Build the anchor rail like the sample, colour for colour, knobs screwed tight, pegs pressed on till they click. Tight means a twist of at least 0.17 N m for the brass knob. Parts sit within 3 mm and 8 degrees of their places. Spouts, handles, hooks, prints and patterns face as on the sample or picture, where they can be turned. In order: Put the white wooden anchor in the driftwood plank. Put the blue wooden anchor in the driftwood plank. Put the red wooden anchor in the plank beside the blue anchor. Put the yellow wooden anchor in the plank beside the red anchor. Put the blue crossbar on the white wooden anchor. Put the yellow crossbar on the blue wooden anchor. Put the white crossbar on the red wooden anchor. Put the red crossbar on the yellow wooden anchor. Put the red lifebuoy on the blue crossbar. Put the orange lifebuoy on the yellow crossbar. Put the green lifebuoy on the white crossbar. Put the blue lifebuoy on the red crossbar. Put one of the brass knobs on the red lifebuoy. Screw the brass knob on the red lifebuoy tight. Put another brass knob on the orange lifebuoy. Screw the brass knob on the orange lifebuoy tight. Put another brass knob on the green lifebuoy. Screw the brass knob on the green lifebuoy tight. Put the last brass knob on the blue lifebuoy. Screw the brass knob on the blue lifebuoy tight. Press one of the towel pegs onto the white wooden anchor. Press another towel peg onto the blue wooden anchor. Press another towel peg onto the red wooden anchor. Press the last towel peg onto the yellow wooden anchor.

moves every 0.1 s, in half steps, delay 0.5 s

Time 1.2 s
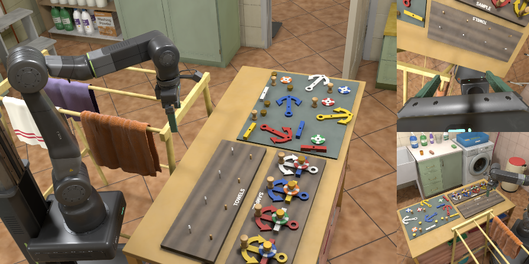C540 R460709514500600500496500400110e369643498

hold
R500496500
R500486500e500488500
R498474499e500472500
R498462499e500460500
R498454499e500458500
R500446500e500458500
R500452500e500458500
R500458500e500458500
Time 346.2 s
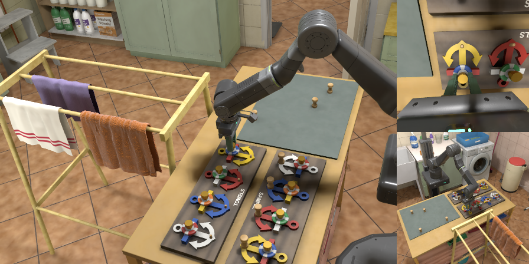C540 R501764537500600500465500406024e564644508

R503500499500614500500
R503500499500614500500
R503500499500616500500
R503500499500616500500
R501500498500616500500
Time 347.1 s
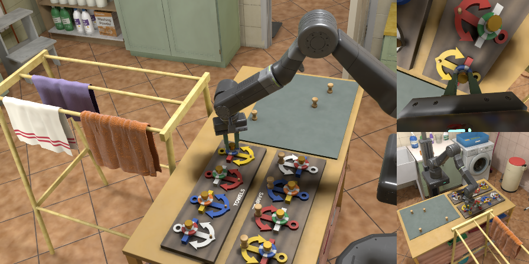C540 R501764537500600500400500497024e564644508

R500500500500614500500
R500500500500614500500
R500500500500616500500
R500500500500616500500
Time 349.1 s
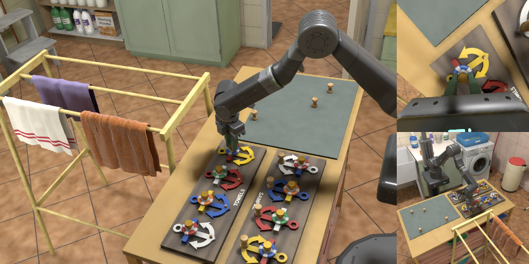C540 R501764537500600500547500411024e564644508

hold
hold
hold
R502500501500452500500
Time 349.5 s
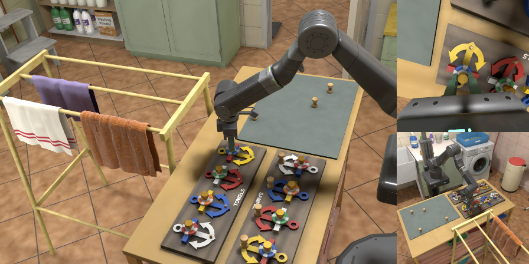C540 R501764537500600500497500400032e564644508

R502500501500406500500
R502498501500388500500
R502498501500386500500
R502498501500386500500
R502498501500386500500
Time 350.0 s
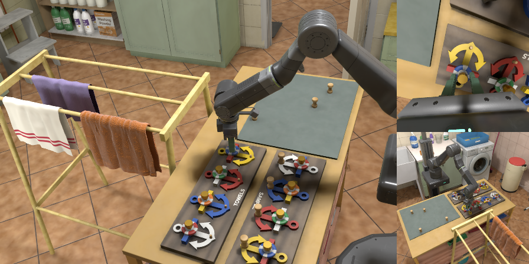C540 R501764537500600500497500400031e564644508

R503498499500386500500
R503498499500386500500
R502498501500386500500
R502500501500386500500
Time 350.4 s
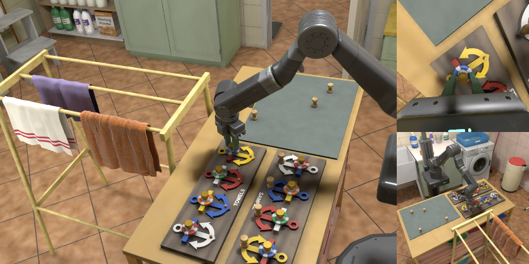C540 R501764537500600500567500426031e564644508

R502500501500386500500
R503498499500386500500
R503498499500386500500
R502498501500386500500
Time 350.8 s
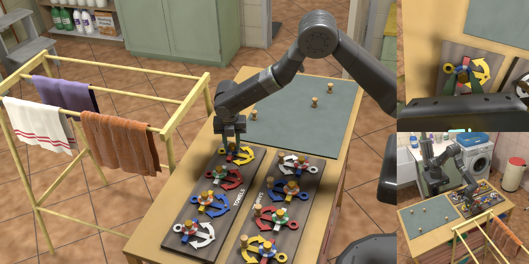C540 R501764537500600500600500501031e564644508

R502498501500386500500
R502498501500386500500
R503498499500386500500
R502500501500386500500
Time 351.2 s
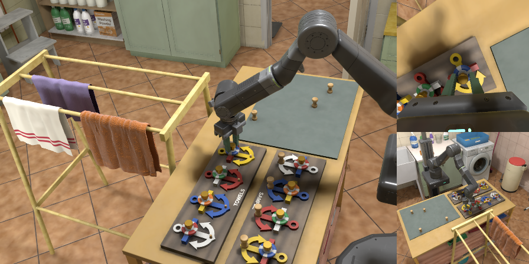C540 R501764537500600500565500576031e564644508

R502500501500386500500
R502498501500386500500
R503498499500386500500
R503498499500386500500
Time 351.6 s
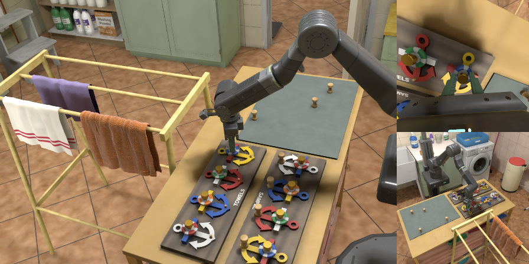C540 R501764537500600500486500599031e564644508

R502498501500386500500
R502498501500386500500
R502498501500386500500
R503498499499386502500
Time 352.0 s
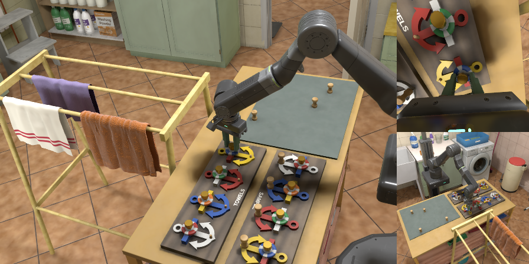C540 R501765537500600500416500555031e564644508

R503498499499386502500
R502498501500394500488
R502498501500432500500
hold
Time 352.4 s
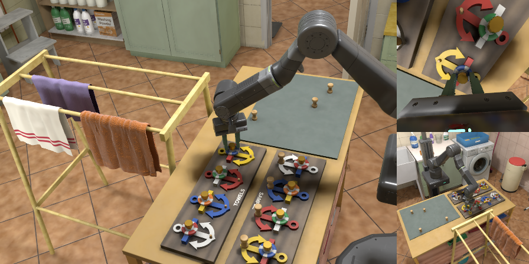C540 R501764537501600500404500473031e564644508

hold
hold
hold
R503500499500546500500
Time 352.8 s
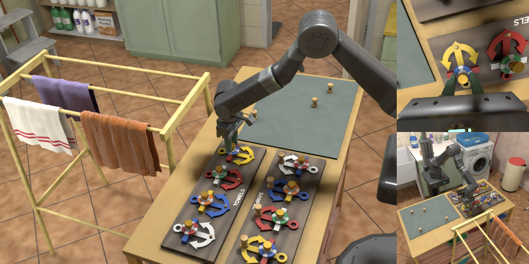C540 R501764537500600500455500411031e564644508

R503500499500594500500
R503500499500612500500
R503500499500614500500
R503500499500614500500
R503500499500614500500
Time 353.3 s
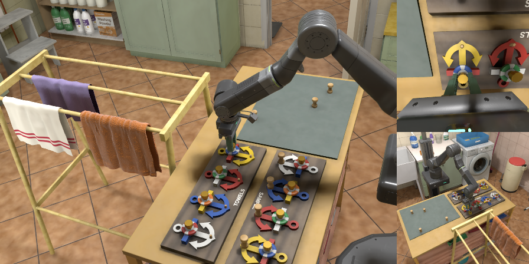C540 R501764537500600500464500407024e564644508

R503500499500614500500
R503500499500614500500
R501500498500614500500
R500500500500614500500
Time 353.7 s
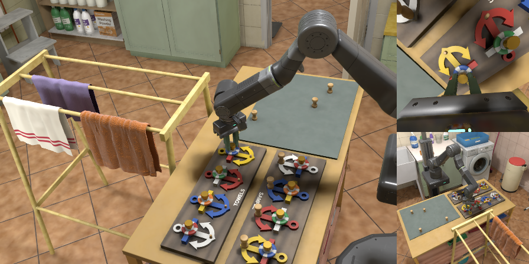C540 R501764537500600500410500457024e564644508

R500500500500614500500
R500500500500614500500
R500500500500614500500
R500500500500614500500
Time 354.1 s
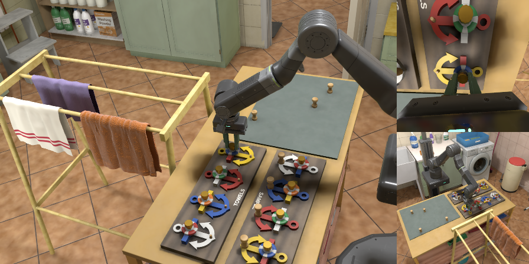C540 R501764537500600500408500539024e564644508

R500500500500614500500
R500500500500614500500
R500500500500614500500
R500500500502614501500
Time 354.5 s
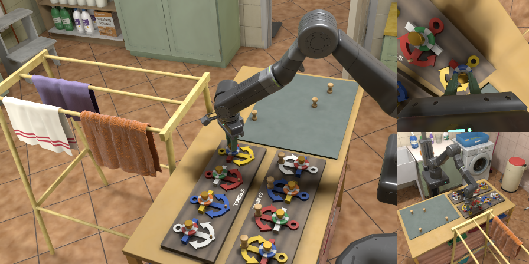C540 R501764537500600500469500595024e564644508

R500500500502614501500
R500500500500614500500
R502500501500614500500
R502500501500614500500
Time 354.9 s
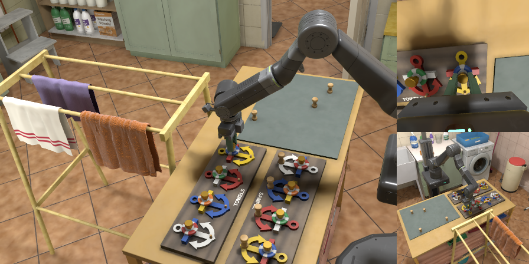C540 R501765537500600500551500586024e564644508

R502500501500614500500
R502500501500614500500
R502500501500614500500
R502500501500614500500
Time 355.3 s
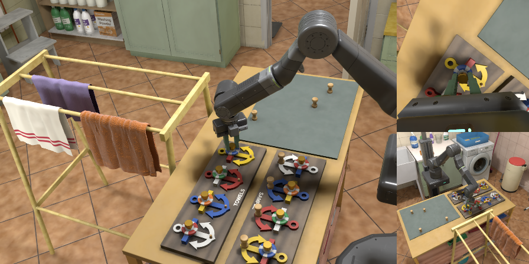C540 R501765537500600500598500519024e564644508

R502500501502616501500
R502500501502608501510
R502498501500568500506
R502498501500526500500
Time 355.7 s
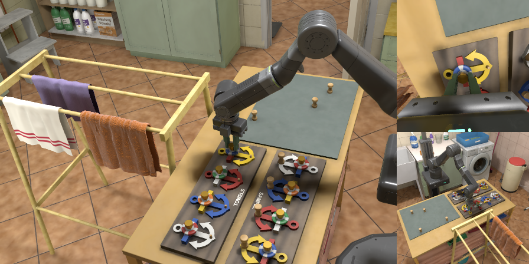C540 R501765537500600500579500439024e564644508

hold
hold
hold
hold
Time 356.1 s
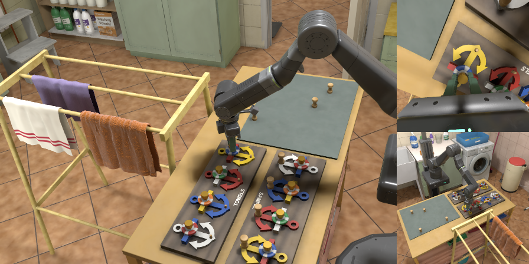C540 R501765537500600500508500400025e564644508

hold
R503498499500452500500
R503498499500402500500
R503498499500384500500
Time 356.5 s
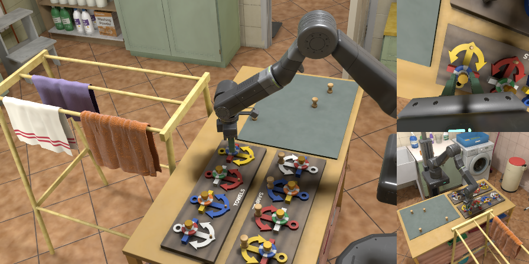C540 R501765537500600500497500400031e564644508

R502500501500384500500
R502500501500384500500
R502498501498382499500
R502498501498382499500
R502498501500392500482
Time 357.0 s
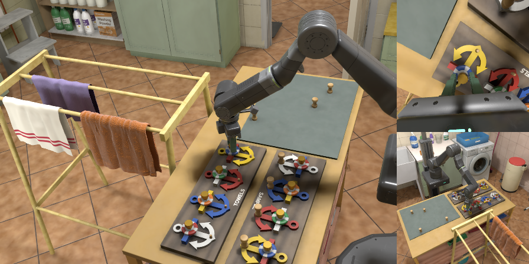C540 R501765537500600500531500405031e564644508

R503498499500432500500
R503498499500474500500
hold
hold
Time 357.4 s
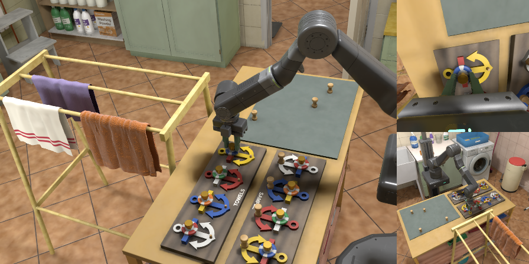C540 R501765537500600500593500463031e564644508

hold
R502498501499516502500
R502498501499530502500
R502498501500538500500
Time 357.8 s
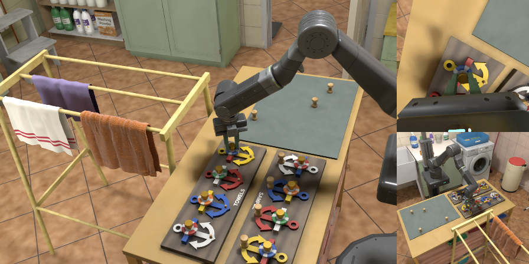C540 R501765537500600500599500514024e564644508

R503498499500538500500
R501498498500528500500
R501498498500520500500
R502498501500516500500
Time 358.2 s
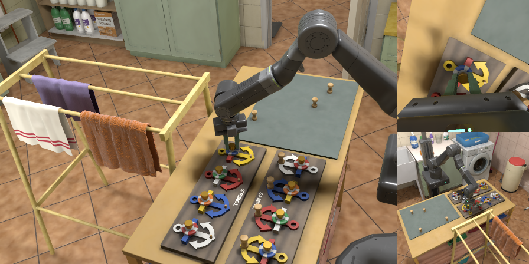C540 R501765537500600500600500507024e564644508

R502498501500514500500
R502498501500498500500
hold
hold
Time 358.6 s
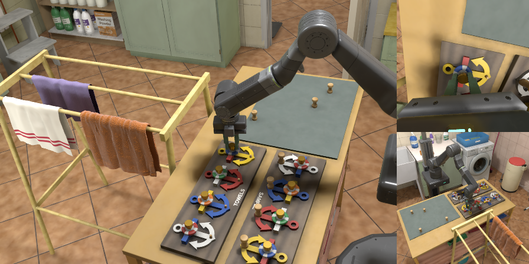C540 R501765537500600500599500485024e564644508

hold
hold
R503498499500522500500
R503498499500546500500
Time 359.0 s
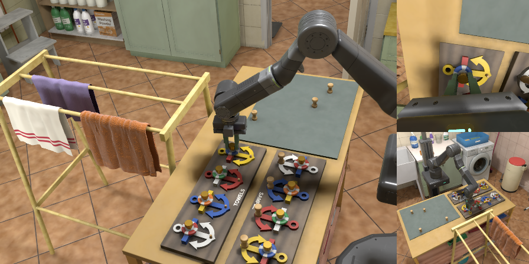C540 R501765537500600500598500482024e564644508

R502498501500558500500
R502498501500554500500
R502498501500534500500
R501498498500514500500
hold
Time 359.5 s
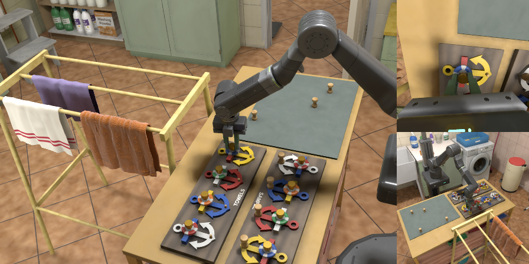C540 R501765537500600500596500472024e564644508

hold
R502498501499500502510
R502498501499500502508
hold
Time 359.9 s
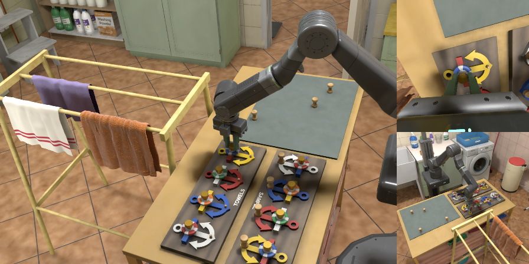C540 R501765537500600500583500445024e564644508

hold
R503496499
R503484499
R504468501
R508454512500494500500
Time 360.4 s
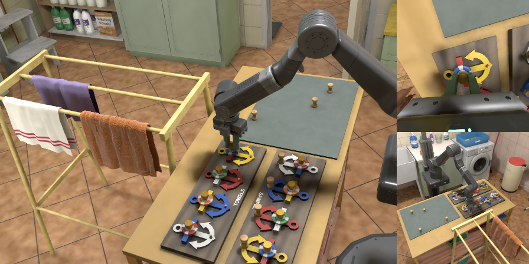C540 R501765537500600500583500444024e564644508

R514452529500482500504
R528464560500462500500
R542476590500446500500
R554488609500434500500
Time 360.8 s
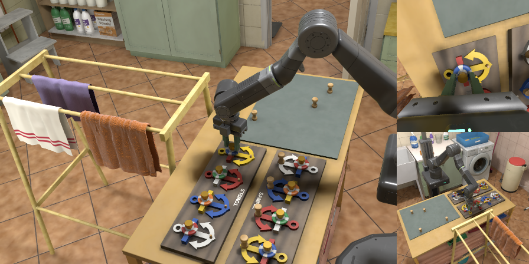C540 R501763537500600500583500444032e565643508

R557494617500428500500
R557498617502426501500
R555502616502426501500
R552506608501430498500
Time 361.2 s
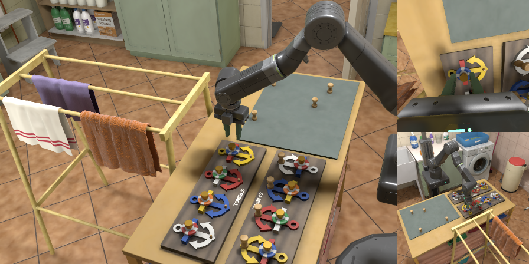C540 R504755543500600500590500457032e569639511

R547514594501440498500
R532524562502460501500
R515530532502478501500
R505522510
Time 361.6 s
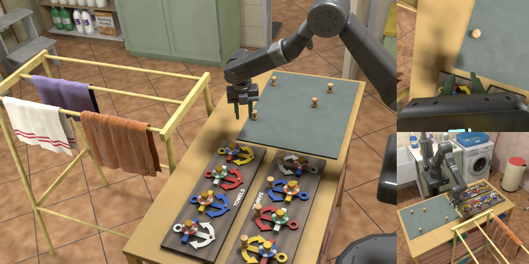C540 R516753568499600500600501507036e575638524

R502514501
R503504499500500500500
hold
hold
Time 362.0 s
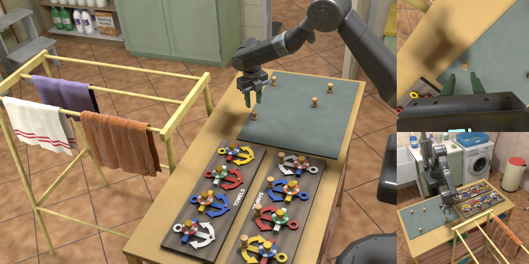C540 R526757587500600500588500547036e578641535

hold
hold
R501498496
R500498496
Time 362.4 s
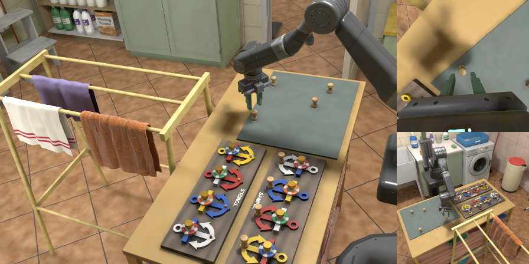C540 R526760589500600500586500551036e576643537

hold
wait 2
R501508498
R500520500
R500536500
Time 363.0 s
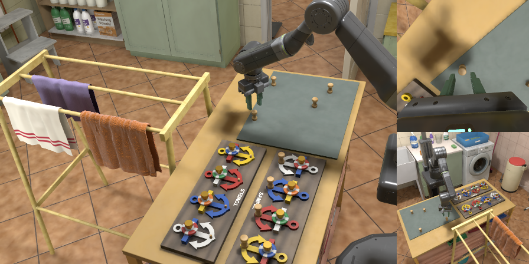C540 R526760589500600500586500551036e576643537

R500544500
R501544498
R501540498
R503530499
R503520499
